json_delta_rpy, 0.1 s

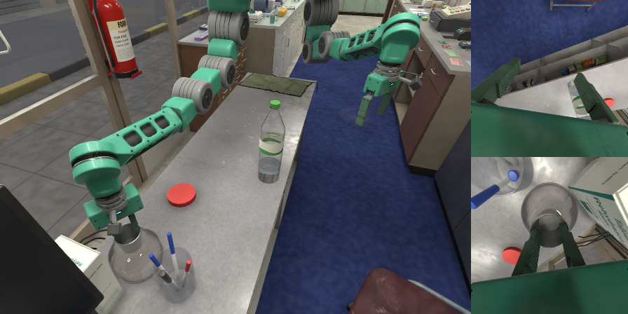R 342 -788 151, 0 0 -100, 3 -100 0, 35. L 476 -17 303, 0 0 -100, 0 -100 0, 104. Base. Camera 832 -786 729, -64 44 -63, 57 82 -1

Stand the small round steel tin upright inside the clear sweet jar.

{"right": {"position": {"x": 0.2, "y": -0.1, "z": -17.0}, "grip": 0.36}}
